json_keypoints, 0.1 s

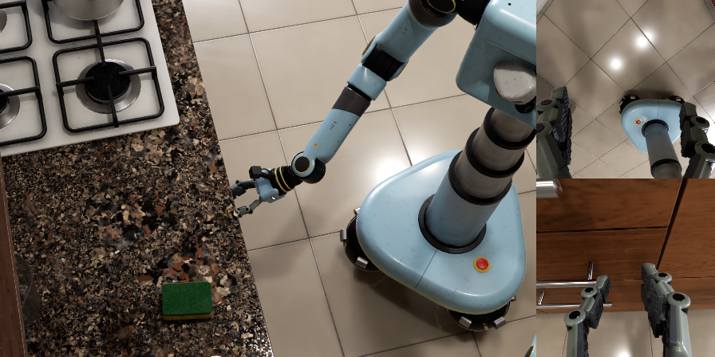R 430 -501 94, 60 -59 -53, -70 -71 0, 36. L 615 241 401, 0 0 -100, 0 -100 0, 104. Camera 1255 -41 2103, -42 -18 -89, -51 86 6
{"right": {"points": [357.3, -429.9, 158.1, 449.1, -481.5, 94.3, 410.0, -521.0, 94.0]}, "left": {"points": [615.2, 241.0, 520.7, 614.8, 178.9, 400.7, 614.8, 302.9, 400.6]}}

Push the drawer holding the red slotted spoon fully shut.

{"right": {"points": [327.7, -400.5, 172.7, 433.5, -438.0, 108.9, 366.2, -505.7, 108.5]}, "left": {"points": [615.2, 240.9, 520.7, 614.9, 178.9, 400.7, 614.8, 302.9, 400.7]}}
